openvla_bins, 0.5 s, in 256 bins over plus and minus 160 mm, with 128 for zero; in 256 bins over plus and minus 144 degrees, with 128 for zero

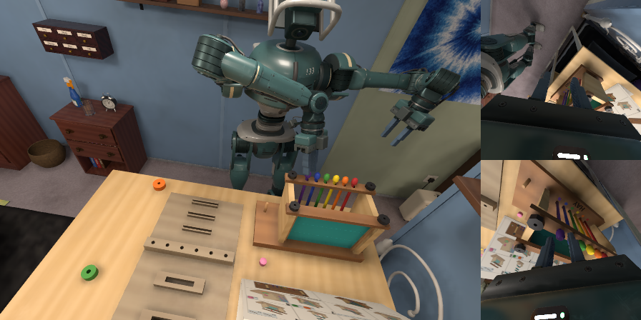R 220 29 696, 6 93 36, 73 -29 61, 27. L 521 -76 764, -29 72 63, 22 69 -69, 39. Base. Camera 719, 9 -72 -69

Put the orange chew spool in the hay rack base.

88 102 119 138 137 133 62 128 128 128 128 128 128 91 128 128 128
